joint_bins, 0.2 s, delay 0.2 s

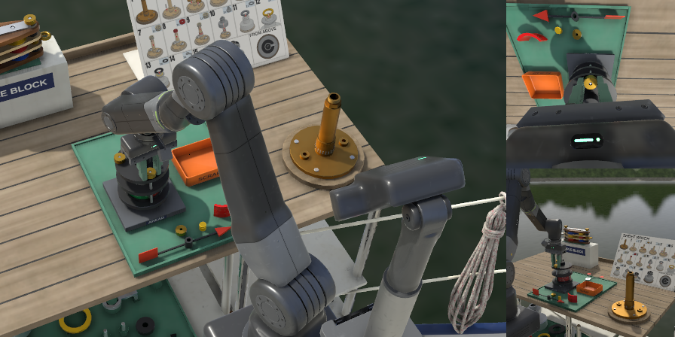R joints -19 37 92 0 50 -167, 527 88 163, 0 0 -100, -10 99 0, 23. Torso joints 522. Base. Camera -601 515 1580, 56 -34 -76, -46 -89 6

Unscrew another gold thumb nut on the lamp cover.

128 128 128 128 128 128 89 128 128 128 128
